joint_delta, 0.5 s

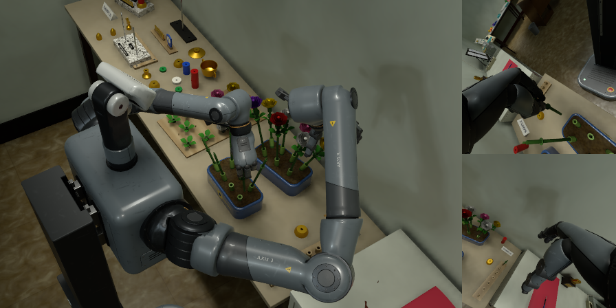R joints 68 74 -24 110 -103 100 -135, 500 -175 1366, 0 0 -100, 100 0 0, 96, tips 17 -13 122, 29 106 124, 6 107 125, -18 107 121. L joints 32 48 -38 127 79 -84 -47, 427 65 1058, 15 8 -99, 37 92 13, 0, tips 17 -39 123, 24 -54 124, 6 -52 124, -14 -42 56. Torso joints 802. Base. Camera -193 -765 2333, 37 54 -76, 83 -56 1

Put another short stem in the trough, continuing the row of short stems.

R499501500500499499499500 L405595590471535520368500t501494498i500503499m500502499r500500500
